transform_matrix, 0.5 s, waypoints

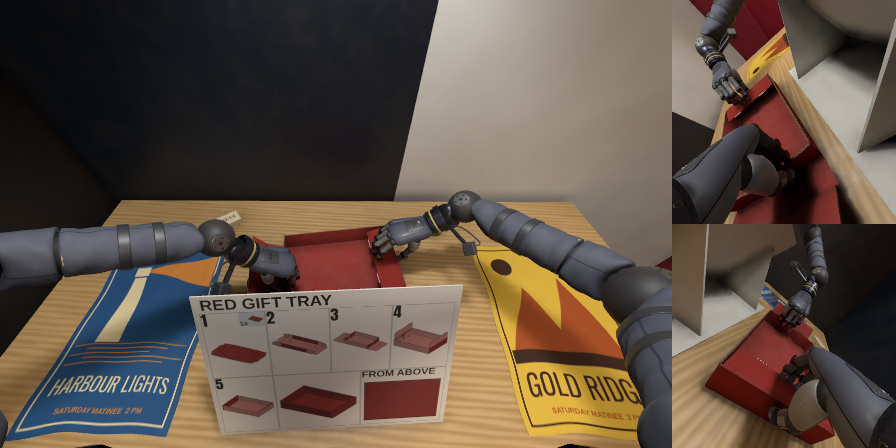R 524 -142 853, -2 26 -96, -10 96 27, 41, tips 15 19 125, 21 74 126, 4 76 125, -12 70 122, -28 72 110. L 446 128 839, 0 0 -100, -12 99 0, 0, tips 16 -39 124, 21 -52 125, 3 -51 125, -13 -50 122, -27 -50 109. Base. Head 0 49. Camera 128 0 1440, 66 0 -75, 0 -100 0
right matrix: -0.995 -0.098 -0.024 0.524 -0.101 0.959 0.265 -0.142 -0.003 0.266 -0.964 0.853; gripper: 0.041; thumb: 0.015 0.019 0.125; index: 0.021 0.074 0.126; middle: 0.004 0.076 0.125; ring: -0.012 0.070 0.122; little: -0.028 0.072 0.110
left matrix: -0.993 -0.118 0.005 0.446 -0.118 0.993 0.002 0.128 -0.005 0.002 -1.000 0.839; gripper: 0.000; thumb: 0.016 -0.039 0.124; index: 0.021 -0.052 0.125; middle: 0.003 -0.051 0.125; ring: -0.013 -0.050 0.122; little: -0.027 -0.050 0.109
base: 0.000 0.000 0.000
head: -0.001 0.852

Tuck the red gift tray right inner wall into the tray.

right matrix: -0.995 -0.098 -0.024 0.524 -0.101 0.960 0.261 -0.144 -0.003 0.262 -0.965 0.839; gripper: 0.038; thumb: 0.015 0.021 0.125; index: 0.021 0.073 0.126; middle: 0.004 0.075 0.125; little: -0.027 0.072 0.110
left matrix: -0.993 -0.120 0.002 0.446 -0.120 0.993 0.002 0.128 -0.003 0.002 -1.000 0.839; thumb: 0.017 -0.060 0.115; index: 0.021 -0.045 0.122; middle: 0.004 -0.045 0.122; ring: -0.012 -0.046 0.120
head: -0.001 0.855
